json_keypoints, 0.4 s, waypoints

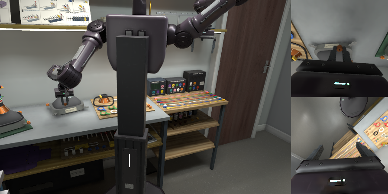R 285 -362 505, 0 0 -100, 19 98 0, 110. L 167 524 122, 28 20 -94, -56 83 0, 18. Base. Camera -996 -175 661, 93 11 -36, 13 -99 3
{"right": {"points": [284.8, -362.0, 625.4, 272.8, -425.7, 505.3, 297.9, -298.1, 505.5]}, "left": {"points": [133.0, 500.4, 234.9, 156.1, 539.7, 122.3, 177.7, 508.1, 122.2]}, "base": [0.0, 0.0, 0.000]}

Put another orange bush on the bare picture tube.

{"right": {"points": [285.0, -361.2, 625.5, 273.0, -425.0, 505.5, 298.0, -297.4, 505.6]}, "left": {"points": [124.7, 565.3, 221.4, 149.7, 599.7, 108.7, 162.6, 584.5, 108.7]}, "base": [0.1, 0.0, 0.000]}
